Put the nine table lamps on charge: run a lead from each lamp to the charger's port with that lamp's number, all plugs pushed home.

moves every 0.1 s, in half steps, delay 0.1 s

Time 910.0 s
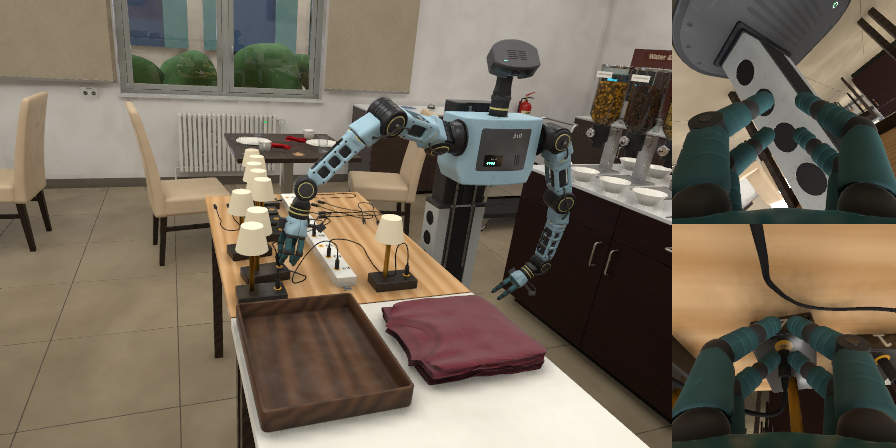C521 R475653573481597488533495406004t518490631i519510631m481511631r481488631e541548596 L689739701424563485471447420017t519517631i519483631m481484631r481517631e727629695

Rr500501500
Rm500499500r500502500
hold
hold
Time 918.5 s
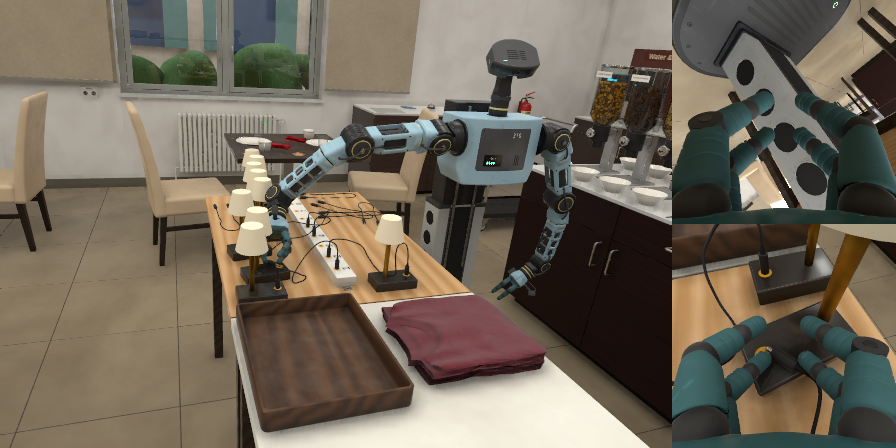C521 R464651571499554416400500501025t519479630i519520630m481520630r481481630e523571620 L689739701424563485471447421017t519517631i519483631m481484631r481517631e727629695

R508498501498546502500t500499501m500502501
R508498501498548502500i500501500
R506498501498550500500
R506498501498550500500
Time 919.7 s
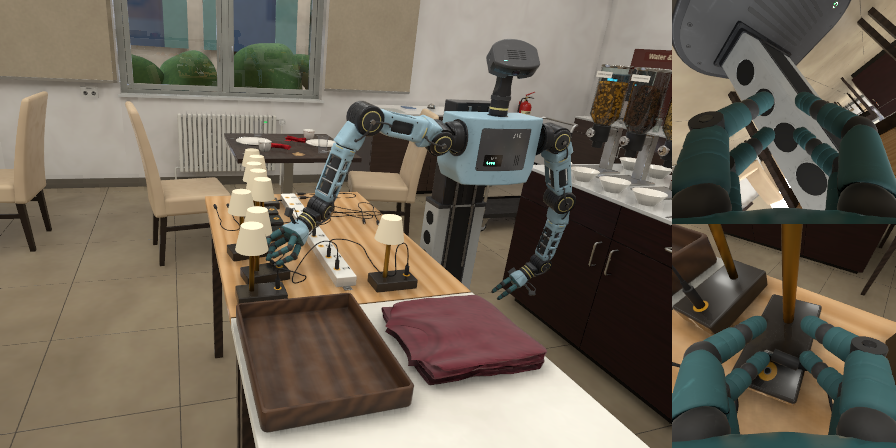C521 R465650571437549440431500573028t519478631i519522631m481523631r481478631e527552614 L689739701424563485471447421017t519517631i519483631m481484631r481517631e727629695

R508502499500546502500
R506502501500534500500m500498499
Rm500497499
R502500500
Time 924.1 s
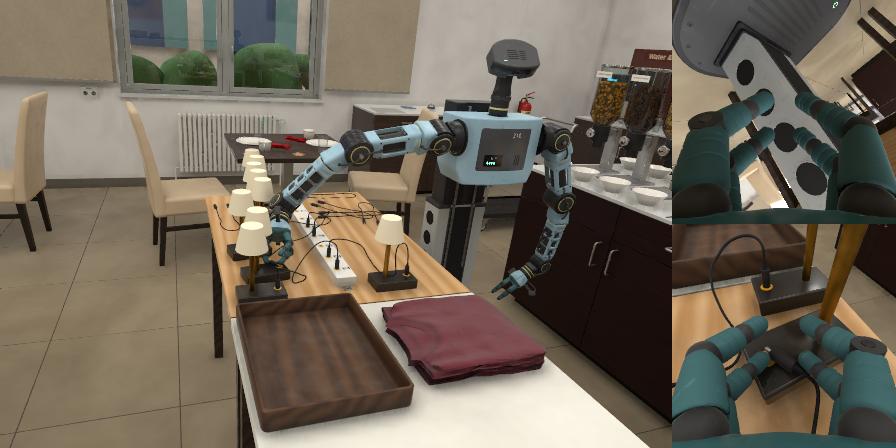C521 R465651572499540408400500501021t519482631i519519631m481519631r481480631e522578623 L689739701424563485471447420017t519517631i519483631m481484631r481517631e727629695

Rt500505499i500495500m500496500r500504500
Rt500503500i500495500m500501500r500504500
Rr500504500
Rt500501500i500497499m500496499r500503499
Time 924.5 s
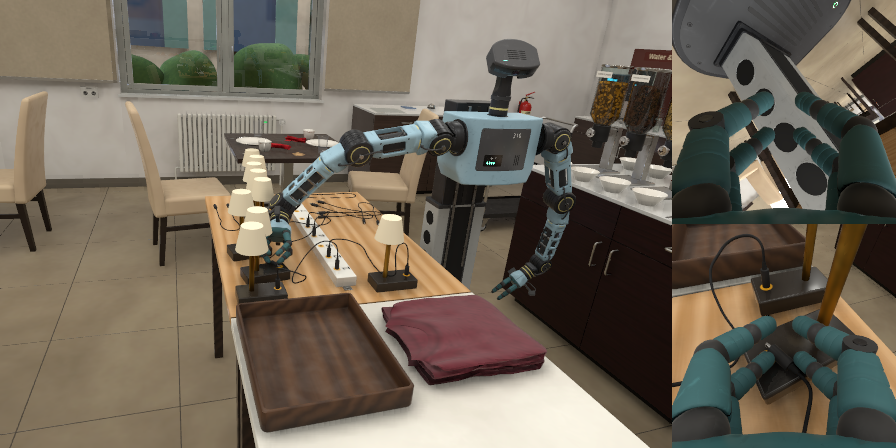C521 R465651572499539408400500501011t519486631i519514631m481518631r481484631e522578623 L689739701424563485471447420017t519517631i519483631m481484631r481517631e727629695

Rt500502499i500496498m500493498r500505498
Rt500504498i500495498m500491498r500506498
R505498495498504500500
R506498489496510501500r500504499
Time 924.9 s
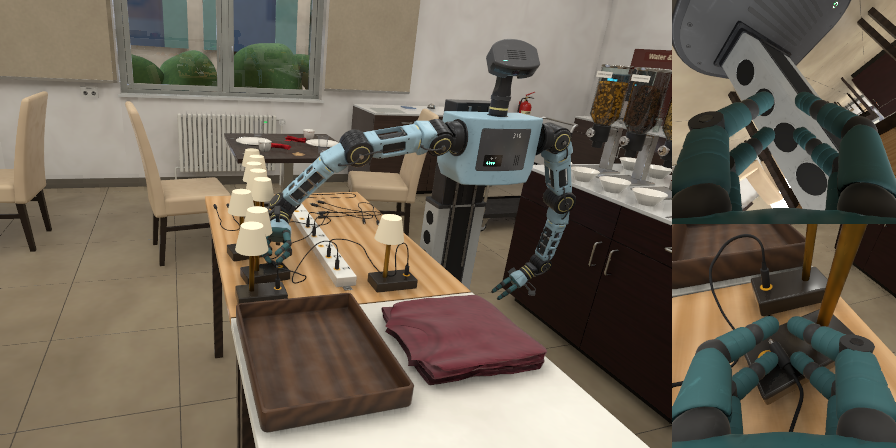C521 R465651572499539408400500501003t519490629i519509629m481513630r481487630e522577623 L689739701424563485471447421017t519517631i519483631m481484631r481517631e727629695

R506500483494516501500t500501500
R509500477494520501500i500499500
R510500473494522499500
R512500473494522499500t500496501i500505502m500502501r500499501
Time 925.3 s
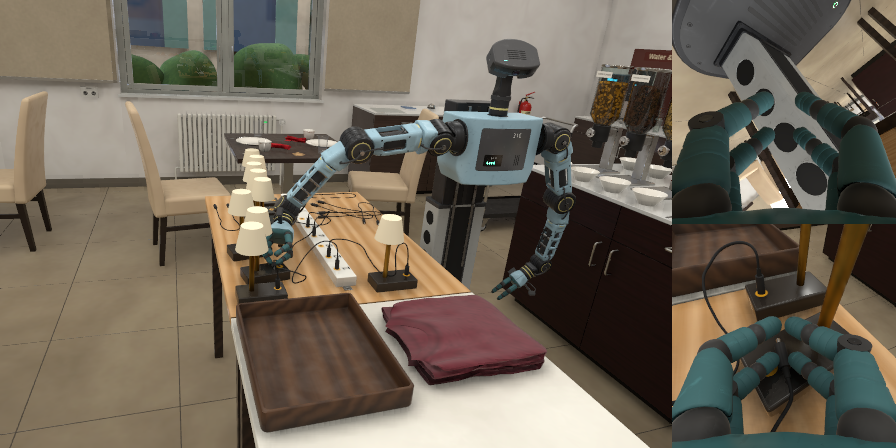C521 R466651569490536407401500511001t519491629i519508629m481512630r481488630e522574621 L689739701424563485471447421017t519517631i519483631m481484631r481517631e727629695

R509500481t500496502i500505502r500499502
Rr500499502
R503498494t500499501m500500501
R502498498500502500500
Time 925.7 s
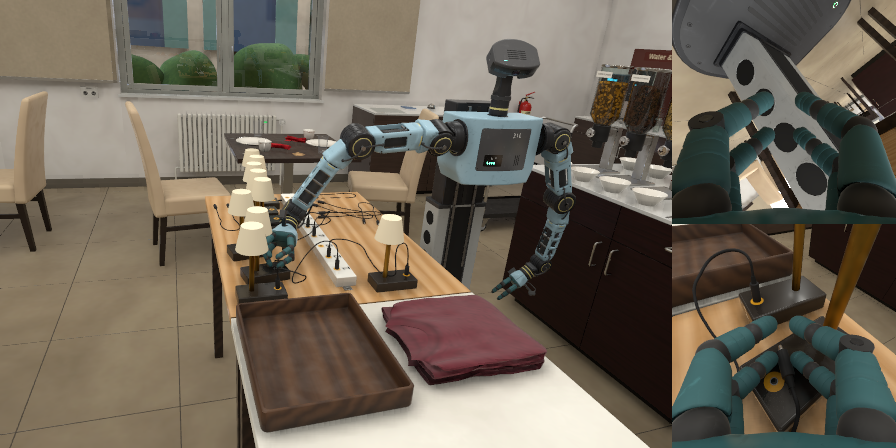C521 R467651566484535408402500517010t519487631i519513631m481514631r481486632e523572620 L689739701424563485471447420017t519517631i519483631m481484631r481517631e727629695

hold
Rm500499500r500501499
hold
Rm500499499
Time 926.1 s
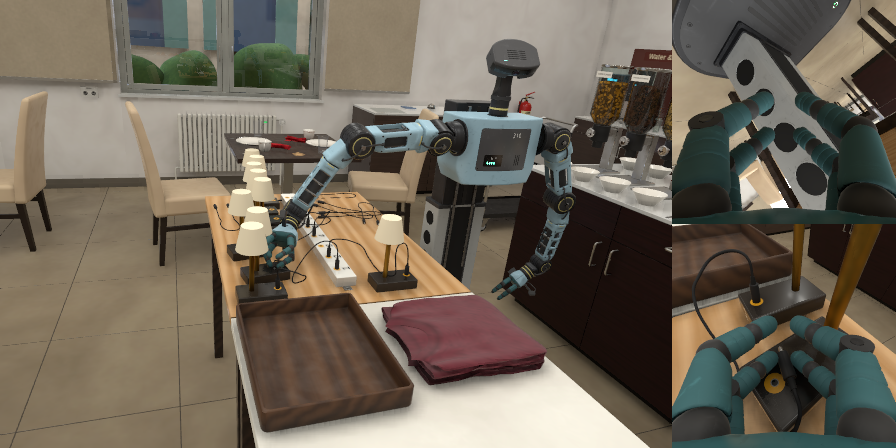C521 R467651566483535408402500518010t519487631i519513631m481514632r481487631e523571620 L689739701424563485471447420017t519517631i519483631m481484631r481517631e727629695

R501498494
R502498488t500494500i500506500m500505499r500494500
Rm500506499r500493500
Rm500505500
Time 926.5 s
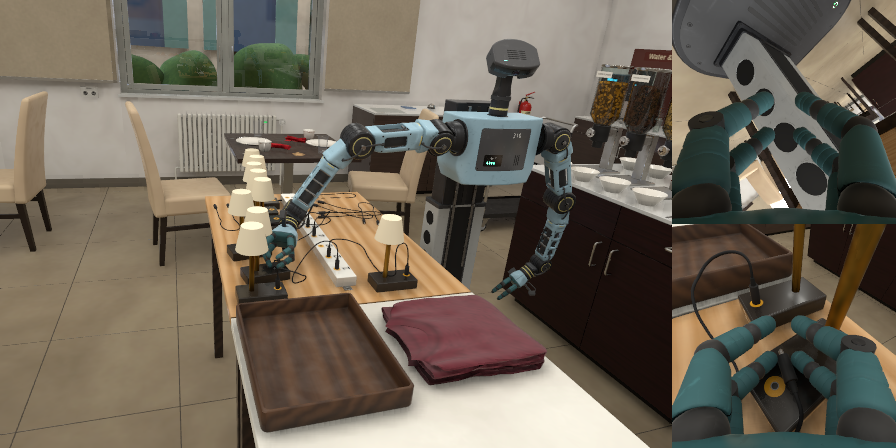C521 R467651565483535408402500518015t519484631i519515631m481516631r481484631e523571620 L689739701424563485471447420017t519517631i519483631m481484631r481517631e727629695

Rr500498500
hold
R501498508500494502500
R500496518500490500500
R501498526500486500500
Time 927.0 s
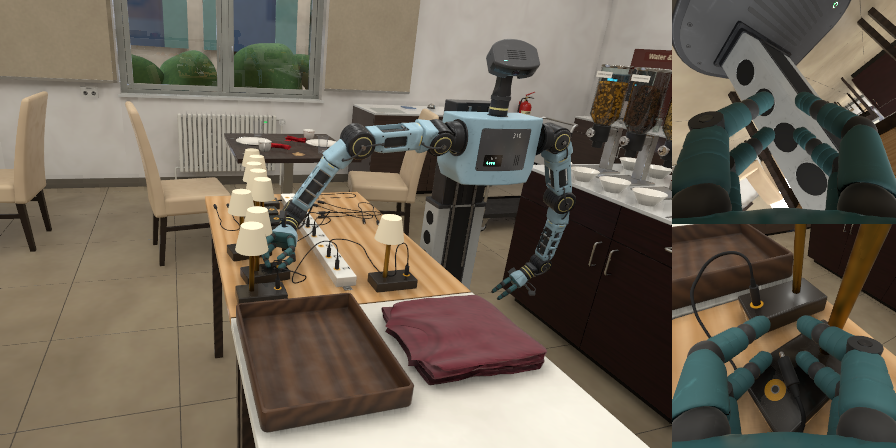C521 R467651565484535408402500517022t519481631i519519631m481519631r481481631e523572620 L689739701424563485471447420017t519517631i519483631m481484631r481517631e727629695

R501496526500486500500
R501498520
hold
hold
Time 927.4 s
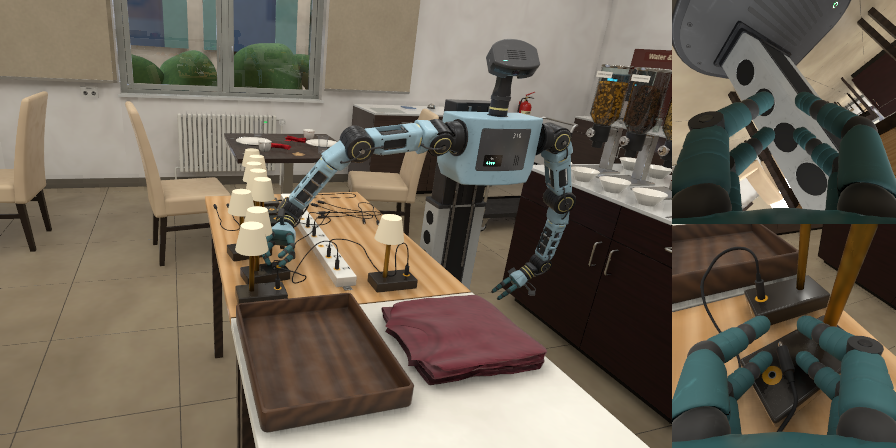C521 R467651569491535407401500510022t519481631i519519631m481519631r481481631e522574621 L689739701424563485471447420017t519517631i519483631m481484631r481517631e727629695

hold
hold
R499498506498496502500
R499498510496492501500
R501502510
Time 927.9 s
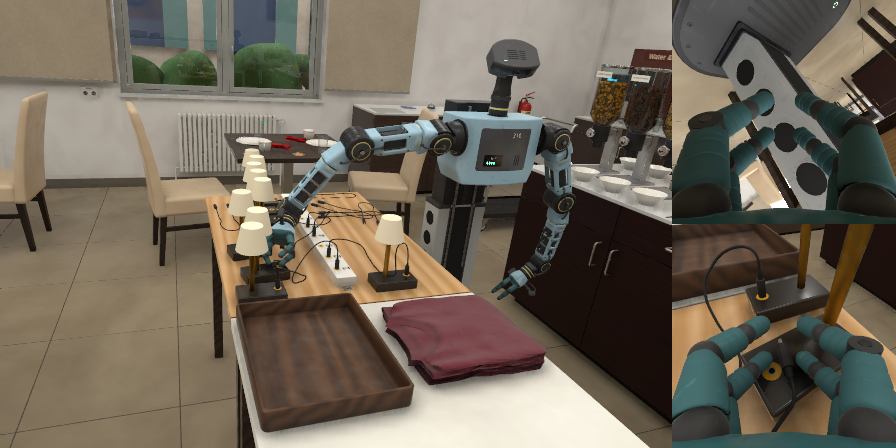C521 R466651569492534406400500509022t519481631i519519631m481519631r481481631e522576622 L689739701424563485471447420017t519517631i519483631m481484631r481517631e727629695

R501506506
R502506502498498500500
hold
hold
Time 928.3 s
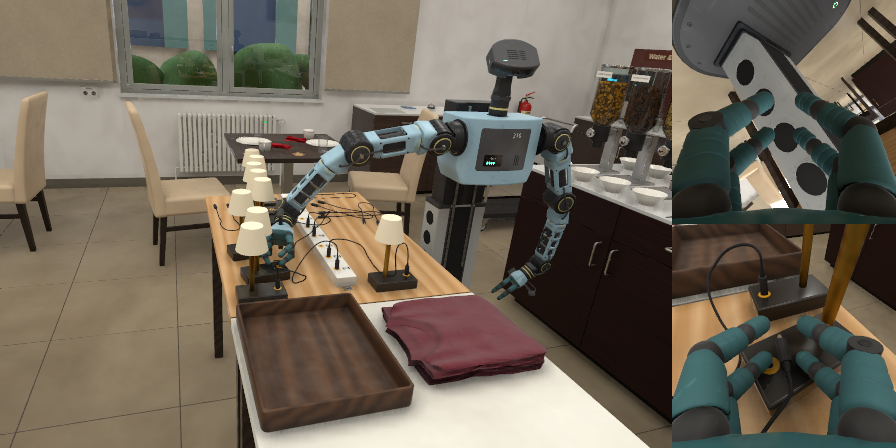C521 R466652570494533406400500506022t519481631i519519631m481519631r481481631e522578623 L689739701424563485471447420017t519517631i519483631m481484631r481517631e727629695

Rt500506500i500495500m500495500r500505500
hold
Rt500506500m500495500r500505500
Rt500506500i500495500m500495500r500505500
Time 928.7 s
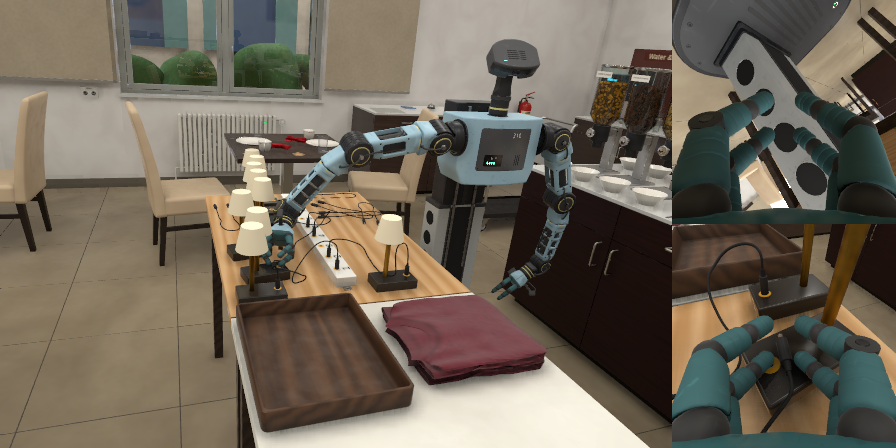C521 R466652570495533406400500506013t519486631i519515631m481516631r481484631e522579623 L689739701424563485471447421017t519517631i519483631m481484631r481517631e727629695

Rt500506500i500495500m500495500r500505500
Rt500506500m500495500r500506500
Rt500506499i500495500m500500499r500501499
Rt500504500i500495500m500500499
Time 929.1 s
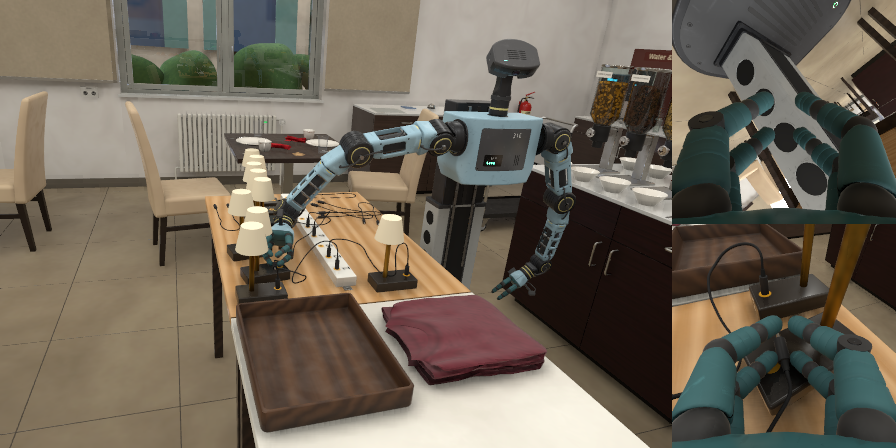C521 R466652570495533406400500506001t519493631i519510631m481513632r481486632e522579623 L689739701424563485471447421017t519517631i519483631m481484631r481517631e727629695

R502496500t500496500i500501500m500496499r500504499
R502486500i500501500r500505499
R502474500m500495500
R502456500m500494499r500506499
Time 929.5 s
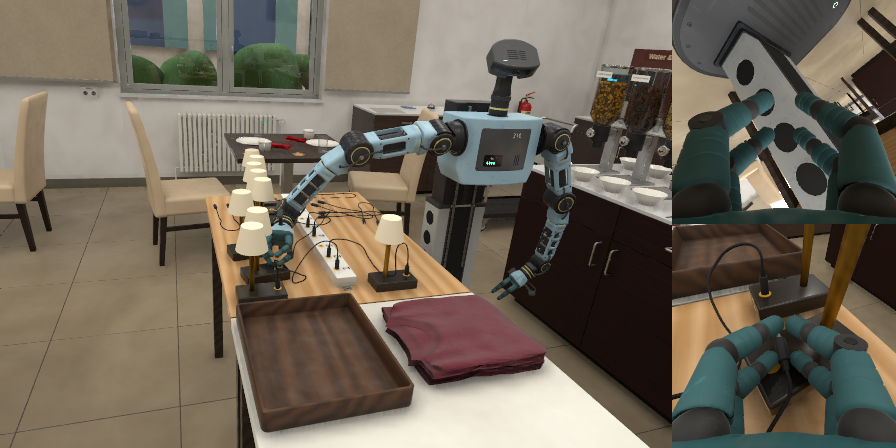C521 R466651570494533406400500506002t519491631i519509631m481513632r481487632e522578623 L689739701424563485471447420017t519517631i519483631m481484631r481517631e727629695

R502444500
R502452500m500493498r500507498
hold
Rr500508497
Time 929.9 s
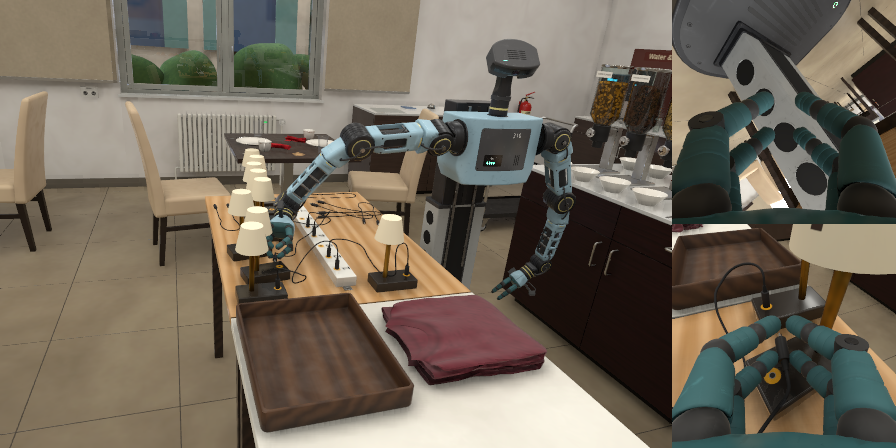C521 R466644570494533406400500506003t519490631i519509631m481512632r481487632e523570620 L689739701424563485471447420017t519517631i519483631m481484631r481517631e727629695

Rm500492497
Rr500509497
hold
Rm500491497r500510496
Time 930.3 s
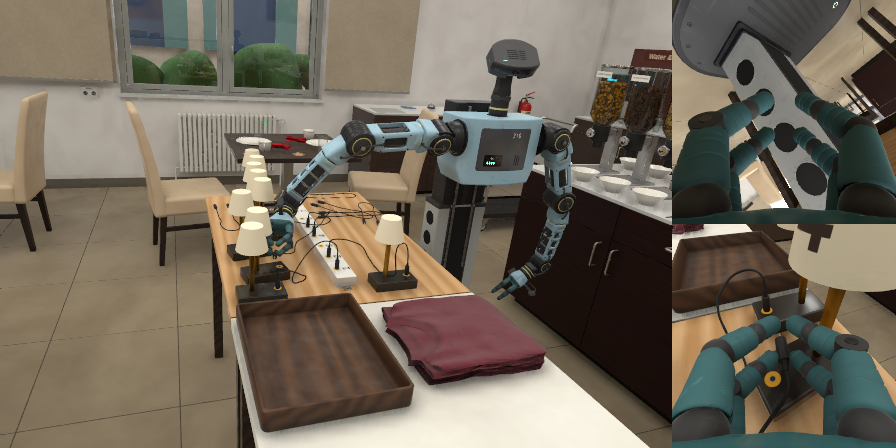C521 R466643570494533406400500506003t519490631i519509631m481512632r481487632e523570620 L689739701424563485471447420017t519517631i519483631m481484631r481517631e727629695

Rm500491496
R516492504502496500500r500511495
R539478507506492501500m500490496
R559466512512484500500m500490496r500511495
R571456515520474501500m500489495r500512495
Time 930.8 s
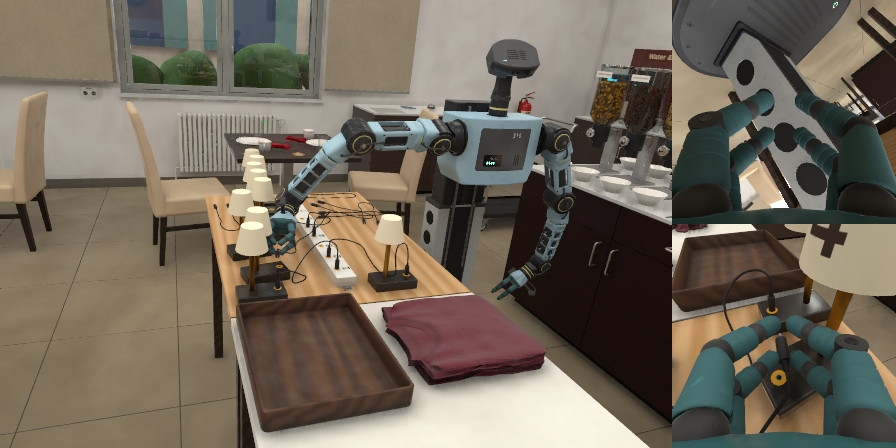C521 R471641571497535406400500503003t519490631i519510631m481512632r481488632e523565618 L689739701424563485471447421017t519517631i519483631m481484631r481517631e727629695

R567456515528466502500
R559460514532462502500m500488495
R547468510534458504500r500513495
R539474509533456506500r500513494
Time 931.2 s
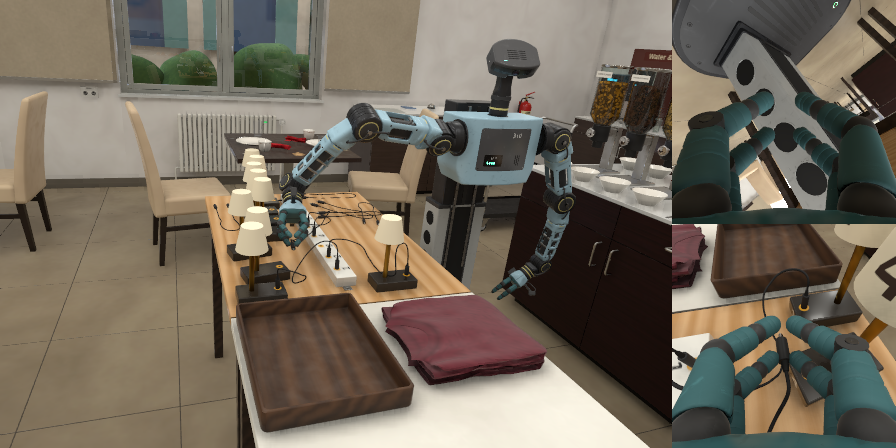C521 R481635573513549414401499484003t519490631i519510631m481512632r481488632e527554613 L689739701424563485471447420017t519517631i519483631m481484631r481517631e727629695

R531478508533456508500m500487495
R527482508533456510500r500514494
R524484505531456512500
R524488505528456514500m500486494
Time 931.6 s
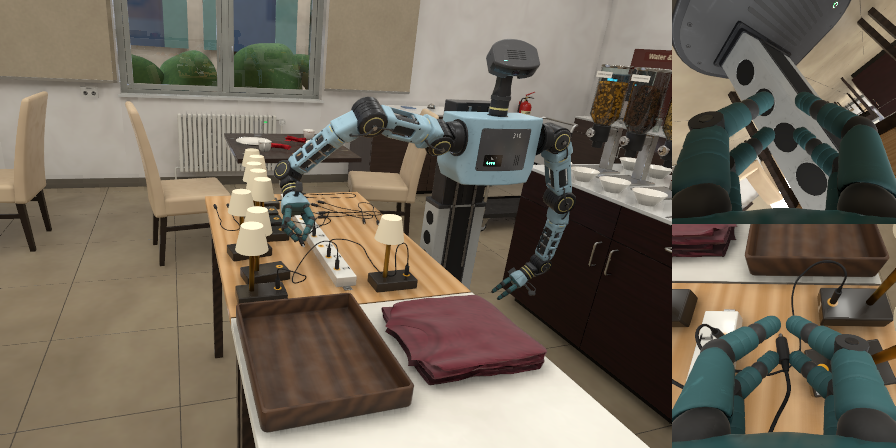C521 R485633575529564429408499462003t519490631i519510631m481512632r481488632e530551609 L689739701424563485471447420017t519517631i519483631m481484631r481517631e727629695

R520490505528456516500r500515494
R518492504526456517500m500485494
R516494504524456517500r500515493e520500470
R513494506524456519500r500516493e520500470
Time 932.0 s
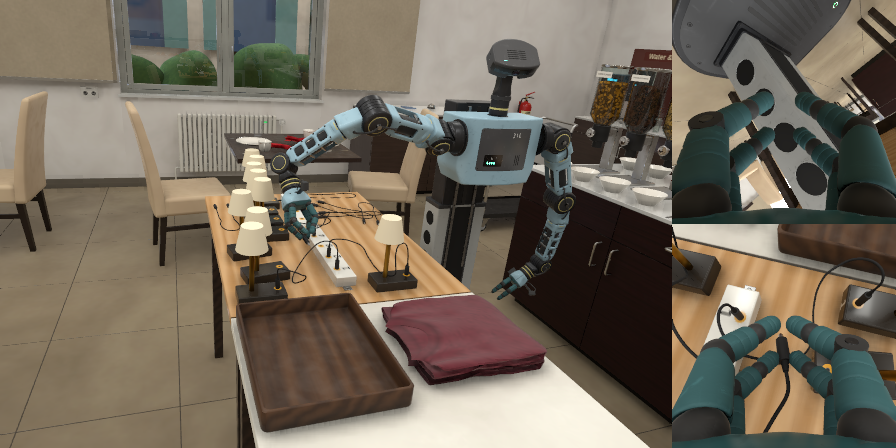C521 R488632575538576447420499441003t519490631i519510631m481512631r481488632e533549606 L689739701424563485471447420017t519517631i519483631m481484631r481517631e727629695

R511496506521456521500m500484494
R509498505519456523500
R507498507517456524500m500484493r500517492
R505498507517456526500m500483493
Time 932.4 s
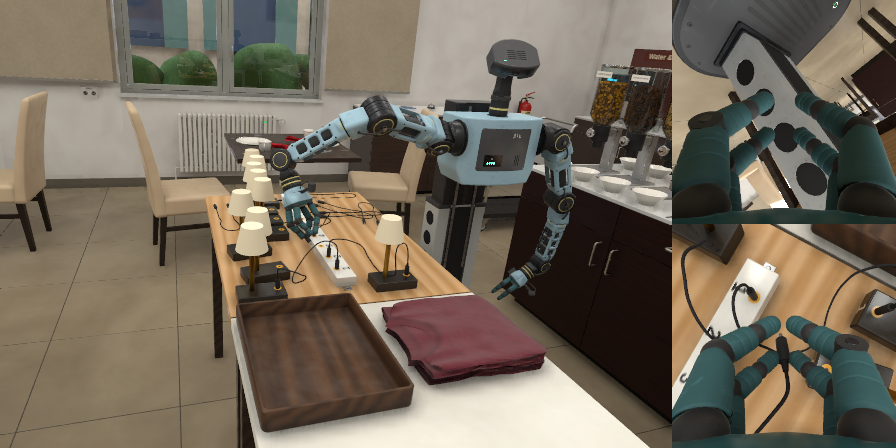C521 R490632577539585464434498425003t519490631i519510631m481512632r481488632e535549602 L689739701424563485471447420017t519517631i519483631m481484631r481517631e728629695

R503498508515456526500
R501500508513456528500m500483492r500518492
R499500510511456528500e524478485
R497500510510456530500m500482492r500518491e524474487
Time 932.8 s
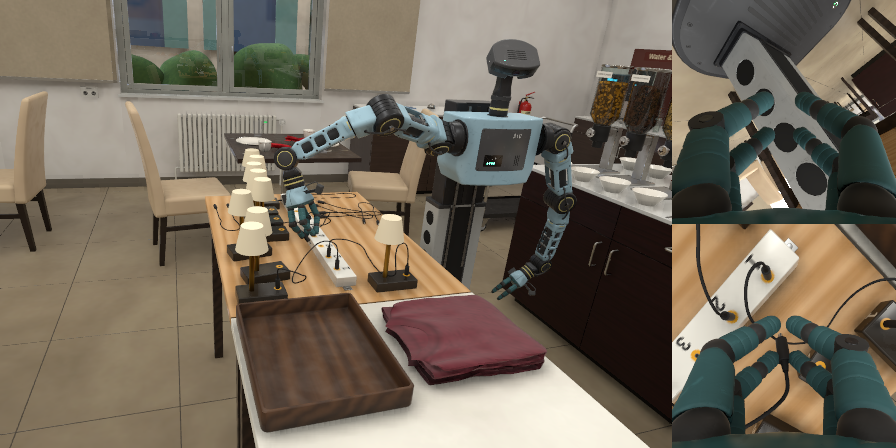C521 R490632578532593481457496410003t519490631i519510631m481512632r481488632e540547598 L689739701424563485471447420017t519517631i519483631m481484631r481517631e728629695

R493498509508456531500r500519491
R491498509506458533500
R489500509504458533500
R485500508502458533500m500482491r500520491
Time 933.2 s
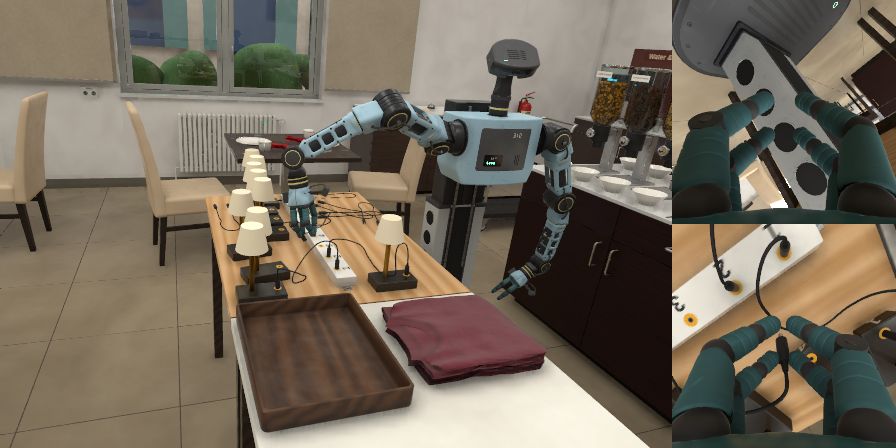C521 R488633580520597489477494403003t519490631i519510631m481512632r481488632e543543596 L689739701424563485471447420017t519517631i519483631m481484631r481517631e727629695

R481502506500460534500m500481491r500520490
R477502503497462536500
R476502499493462537500r500521490
R472504494491464539500
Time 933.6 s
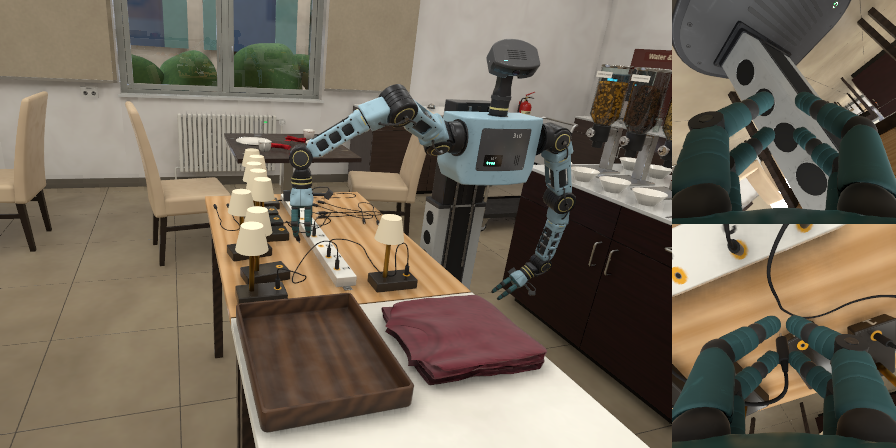C521 R484633580501600491503491400003t519490631i519510631m481511632r481488632e548539594 L689739701424563485471447420017t519517631i519483631m481484631r481517631e727629695

R469508490489464539500
R466514485487466539500m500480490r500522489
R464520479485466536500
R465528475486468532500
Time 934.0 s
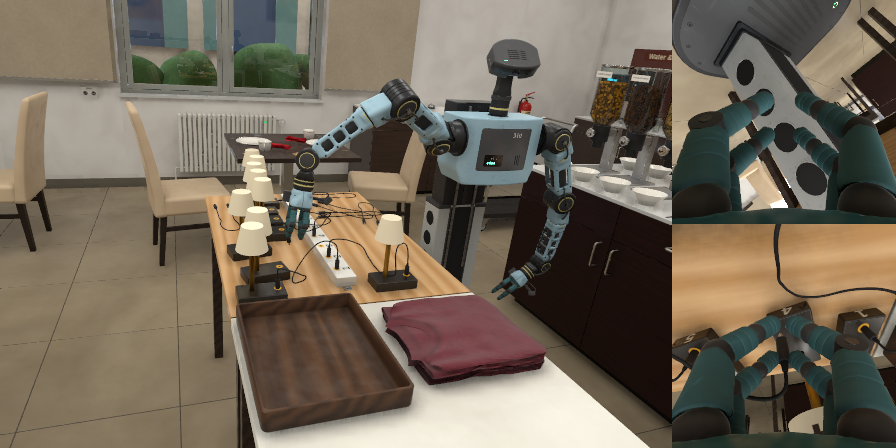C521 R478636578483597483525488404003t519490631i519510631m481511632r481488632e547536597 L689739701424563485471447420017t519517631i519483631m481484631r481517631e727629695

R467534472487470524500
R473538472488474519500m500479490r500523489
R481532475488482513500m500479489r500523488
R490520485
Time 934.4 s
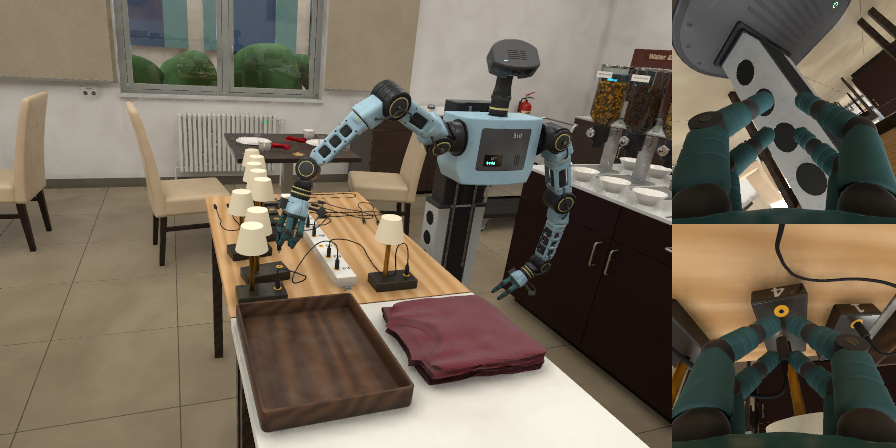C521 R473641573476593474540485410003t519490631i519510631m481511632r481488632e541538602 L689739701424563485471447420017t519517631i519483631m481484631r481517631e727629695

R495508493496496503500r500524488
hold
Rr500524487
Rm500478489r500525487
hold
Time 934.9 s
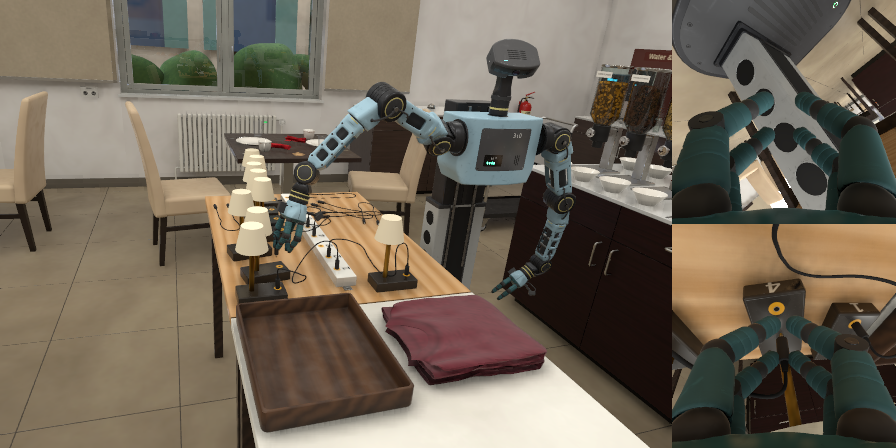C521 R472642572475592472542484411003t519490631i519510631m481511631r481488632e539539603 L689739701424563485471447420017t519517631i519483631m481484631r481517631e727629695

R510510503502500502500
R521528509507500507500m500478488r500525486
R525538509509500509500r500526486
R519534509m500477488
R512524504
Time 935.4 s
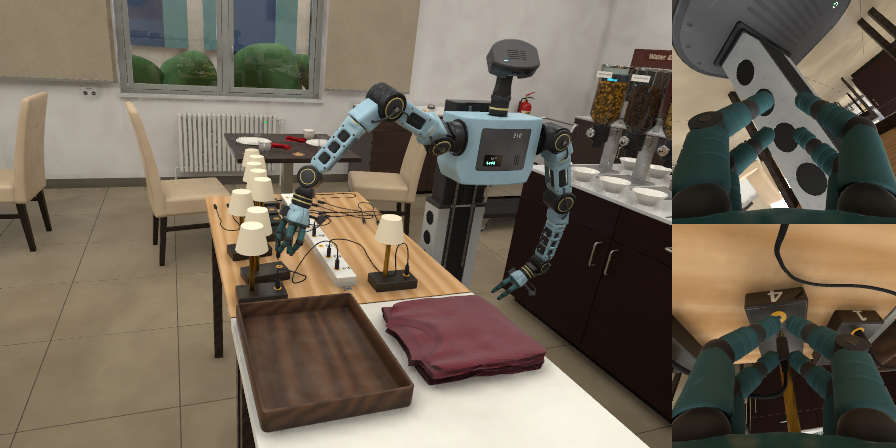C521 R474646573472593474543488410003t519490631i519510631m481511631r481488632e540539603 L689739701424563485471447420017t519517631i519483631m481484631r481517631e727629695

R506512503502500502500
Rr500527485
hold
Rm500476488
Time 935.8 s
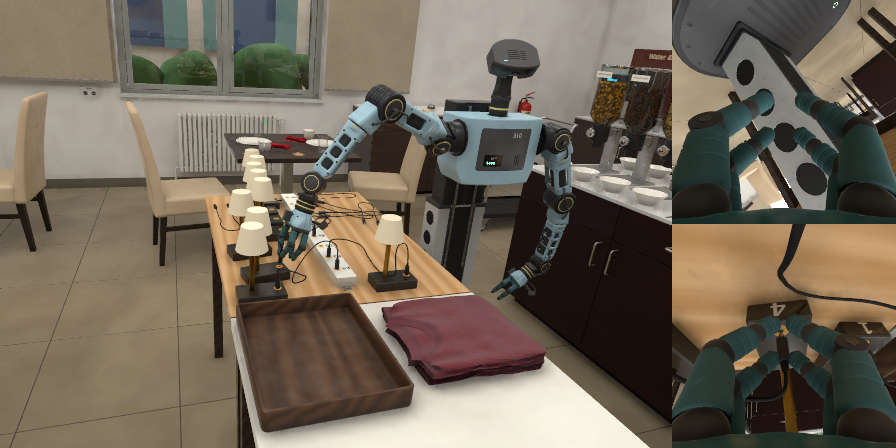C521 R475649573470592476543490410003t519490631i519510631m481511631r481488632e539540602 L689739701424563485471447420017t519517631i519483631m481484631r481517631e727629695

hold
Rr500528485
R500500500498500502500m500476487r500528484
R500502500497500506500
R500504500497500508500m500475487r500528484
hold
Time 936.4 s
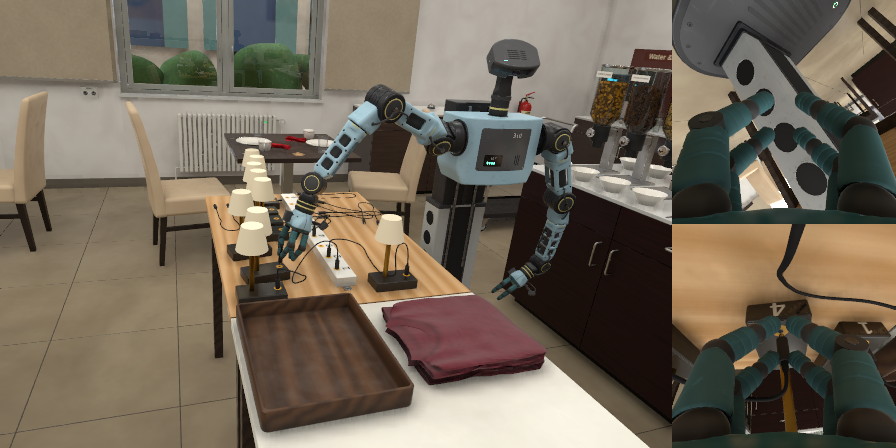C521 R475649573469592475543490410003t519490631i519510631m481511631r481489632e538540604 L689739701424563485471447420017t519517631i519483631m481484631r481517631e727629695

Rr500529484
Rm500475486r500529483
Rm500474486
hold
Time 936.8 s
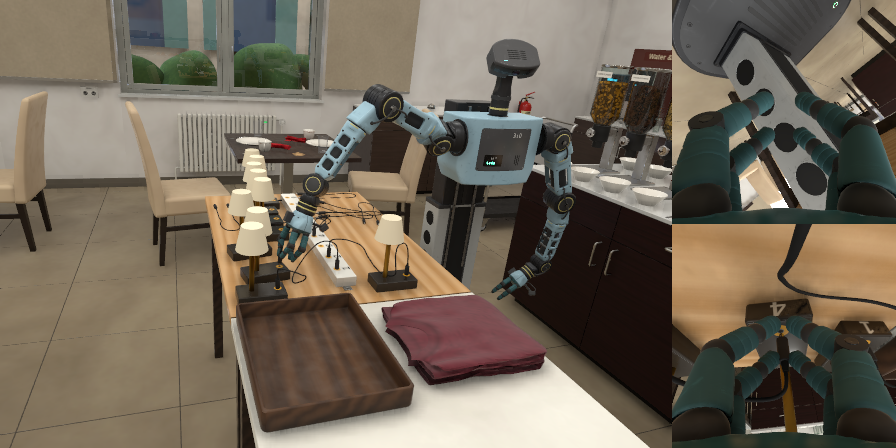C521 R475650573467591474543490410003t519490631i519510631m481511632r481489632e538540604 L689739701424563485471447420017t519517631i519483631m481484631r481517631e727629695

hold
R500498502500500498500
R500498502503500494500r500530483
R500502502m500473485r500530482
R500504502
R502504502
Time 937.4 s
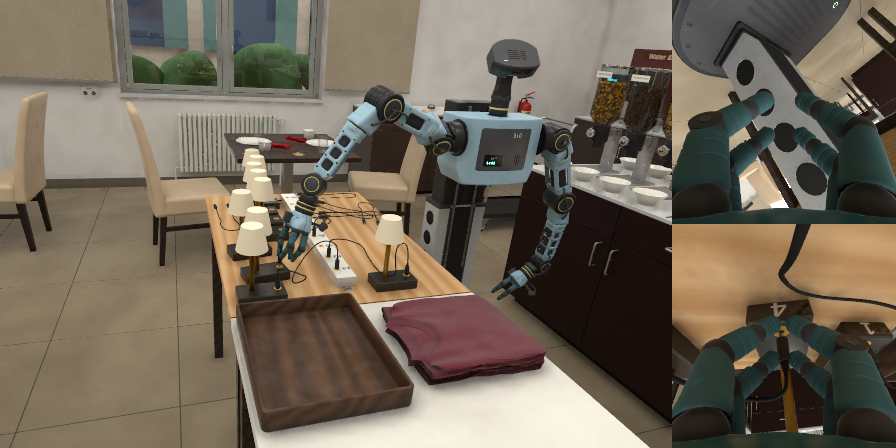C521 R475650573469592475543490410003t519490631i519510631m481511631r481489631e538540603 L689739701424563485471447420017t519517631i519483631m481484631r481517631e727629695

R502502502
Rm500472485
hold
Rm500472484r500531481
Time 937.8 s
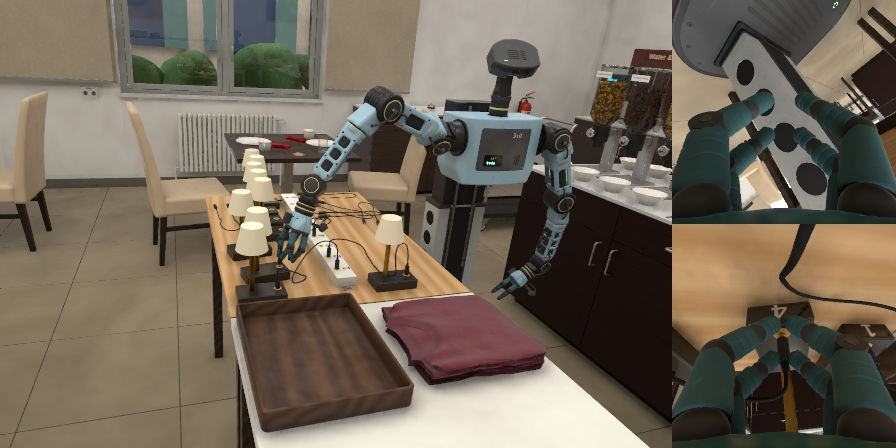C521 R475650573470592476543490410003t519490631i519510631m481511632r481489631e538541603 L689739701424563485471447420017t519517631i519483631m481484631r481517631e727629695

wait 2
R500500500m500471484
R500502500
R500504500m500471483
R500506502r500532480
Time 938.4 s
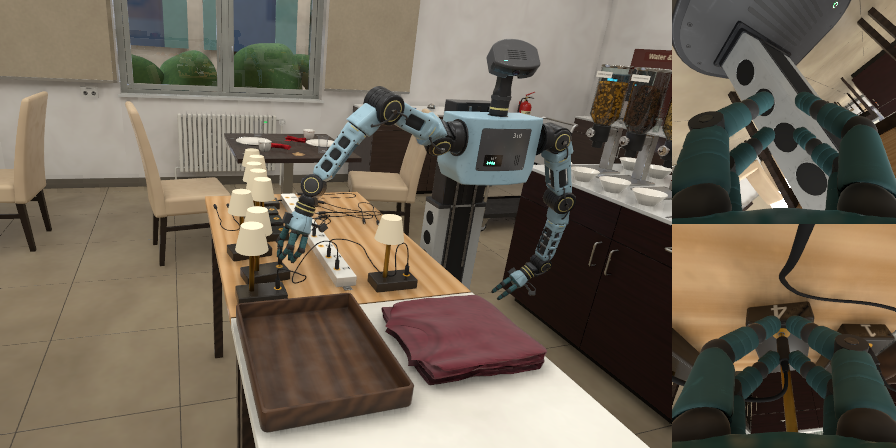C521 R475651573470592476543490410003t519490631i519510631m481511632r481489631e538541603 L689739701424563485471447420017t519517631i519483631m481484631r481517631e727629695

hold
Rm500470483
R500504500
hold
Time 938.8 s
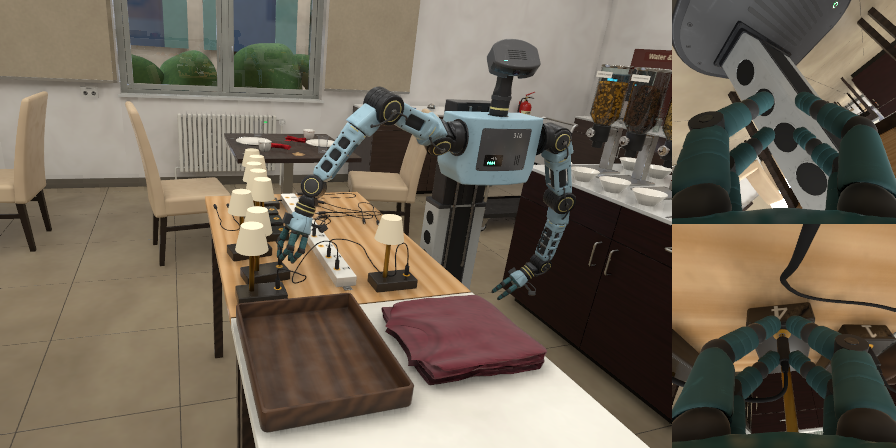C521 R475651573469592475543490410003t519490631i519510631m481511631r481489631e538542603 L689739701424563485471447420017t519517631i519483631m481484631r481517631e727629695

Rm500470482
Rr500533479
Rm500469482
R500506500
R500510500
hold
Rm500469481
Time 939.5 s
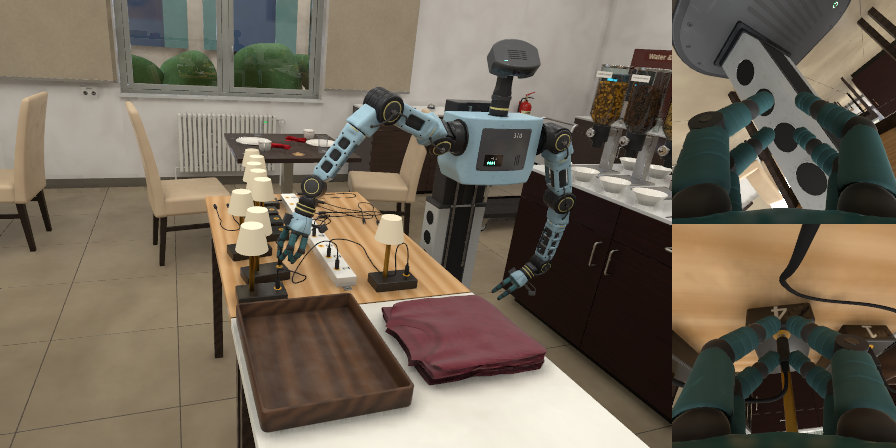C521 R475651573469592475543490410003t519490631i519510631m481511631r481489631e538542603 L689739701424563485471447421017t519517631i519483631m481484631r481517631e727629695

hold
Rm500468481r500533478
Rr500534478
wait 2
R498510500m500468480
R498512500m500467480
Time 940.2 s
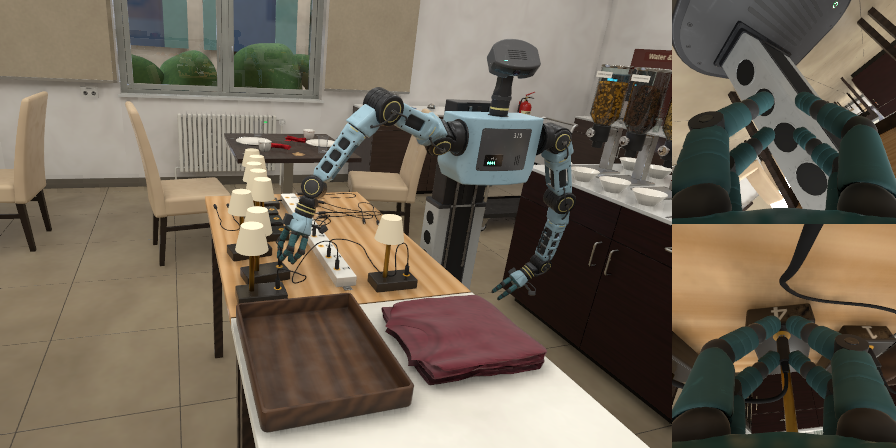C521 R475651573469592475543490410003t519490631i519510631m481511631r481489631e537542603 L689739701424563485471447421017t519517631i519483631m481484631r481517631e727629695

hold
R500512502
hold
Rr500535478
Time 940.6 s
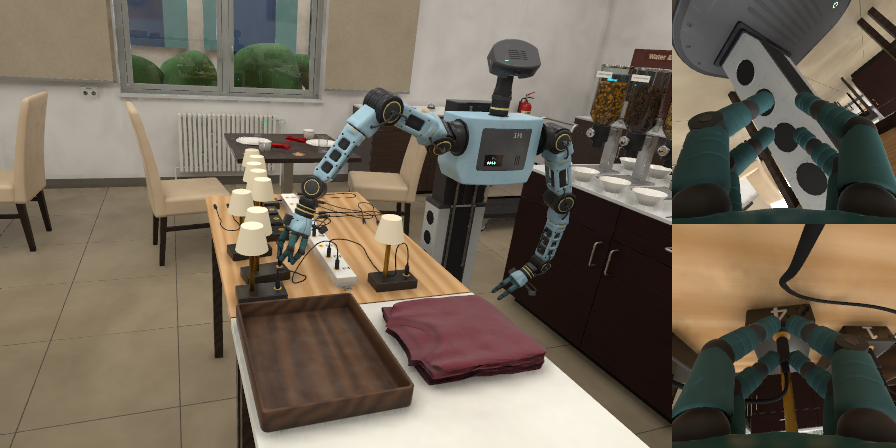C521 R475652573469592475543490410003t519490631i519510631m481511631r481489631e537543603 L689739701424563485471447421017t519517631i519483631m481484631r481517631e727629695

Rm500467479r500535477
Rm500466479
R498510500
R496510499
hold
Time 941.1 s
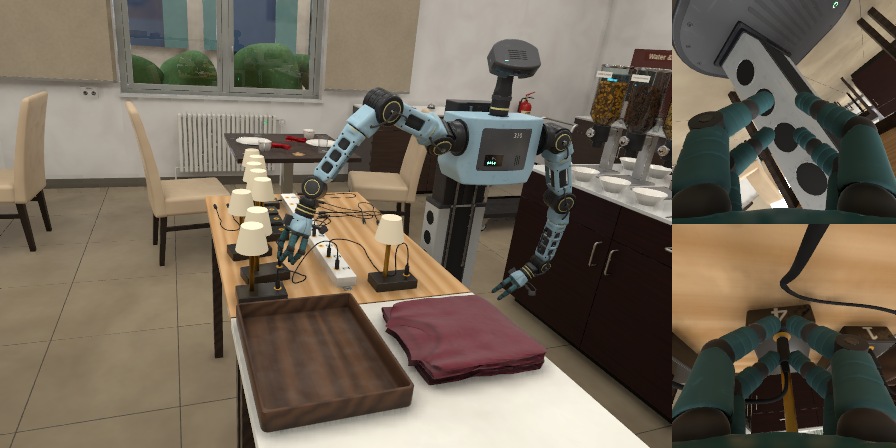C521 R475652573469592475543490410003t519490631i519510631m481511631r481489631e537542603 L689739701424563485471447421017t519517631i519483631m481484631r481517631e727629695

R496510499
hold
Rm500465478
hold
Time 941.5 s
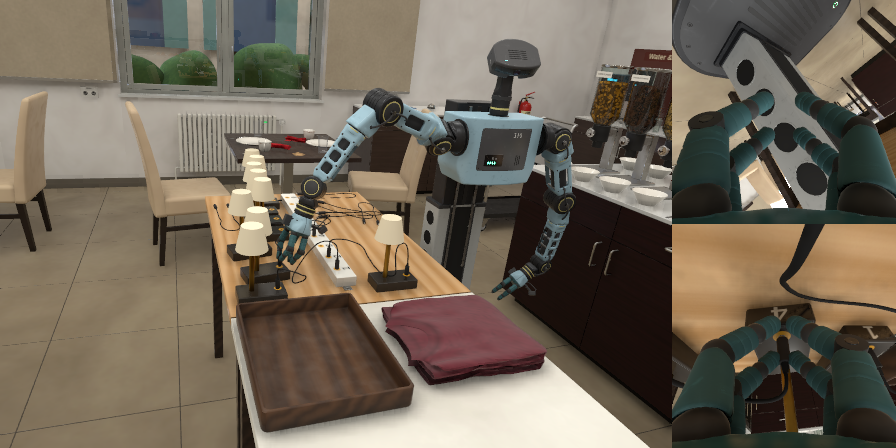C521 R475652573469592475543490410003t519490631i519510631m481511631r481489631e537543603 L689739701424563485471447421017t519517631i519483631m481484631r481517631e727629695

hold
R498514500
hold
R500516500
hold
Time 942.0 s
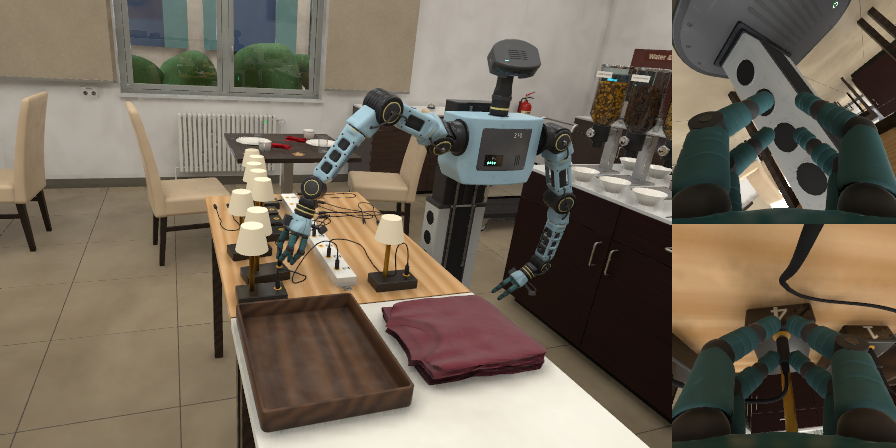C521 R474652573469592475543490410003t519490631i519510631m481511631r481489631e537543603 L689739701424563485471447421017t519517631i519483631m481484631r481517631e727629695

hold
hold
hold
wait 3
R498516500m500465477
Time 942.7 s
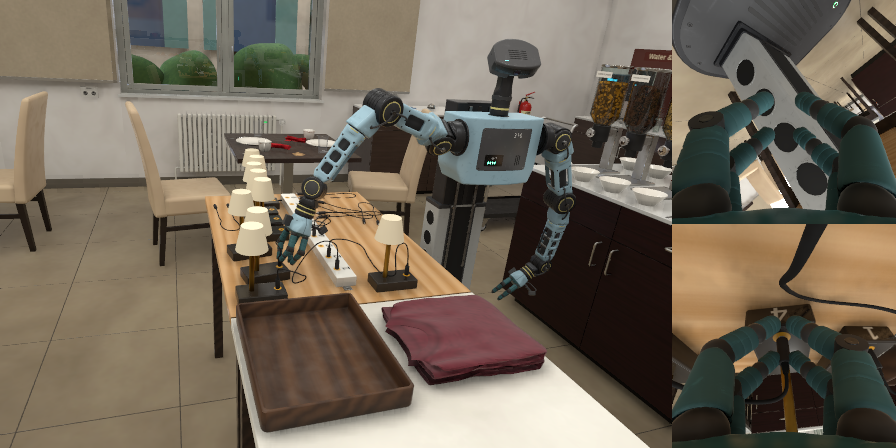C521 R475652573468592475543490410003t519490631i519510631m481511631r481489631e537543603 L689739701424563485471447421017t519517631i519483631m481484631r481517631e727629695

hold
R498516500
hold
hold
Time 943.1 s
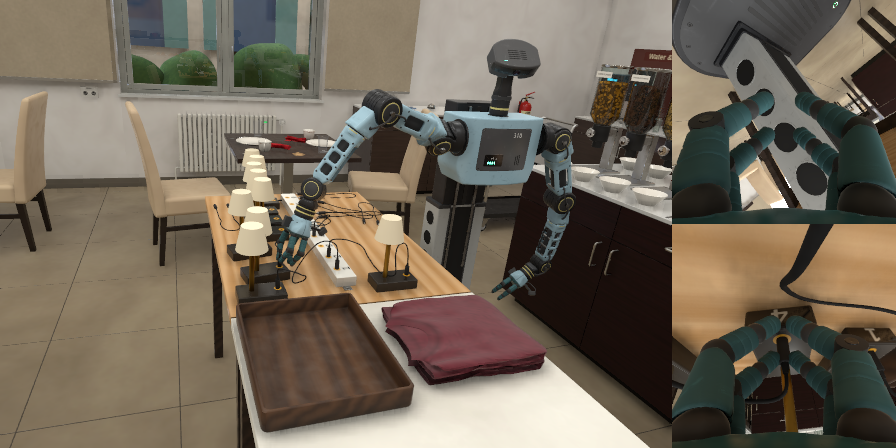C521 R474653573469592475543490410003t519490631i519510631m481511631r481489631e537544603 L689739701424563485471447421017t519517631i519483631m481484631r481517631e727629695

R500504502
R502498502
R502494502
R502490502
hold
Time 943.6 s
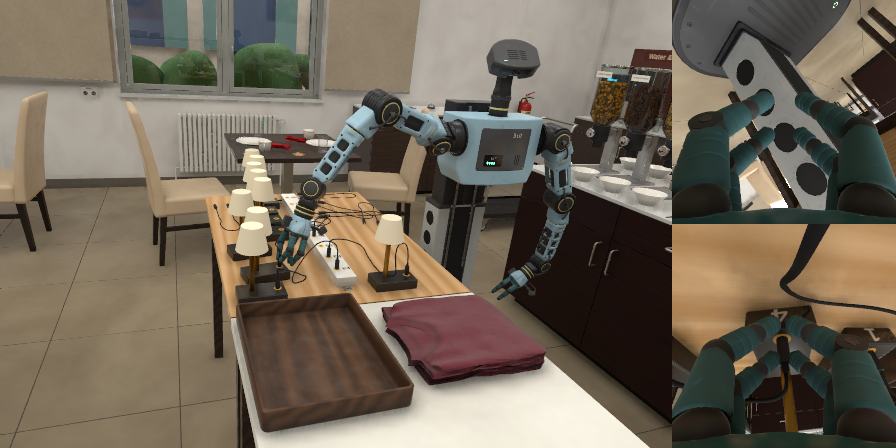C521 R474653573470592476543490410003t519490631i519510631m481511631r481489631e537543603 L689739701424563485471447420017t519517631i519483631m481484631r481517631e727629695

hold
R504492502
hold
hold
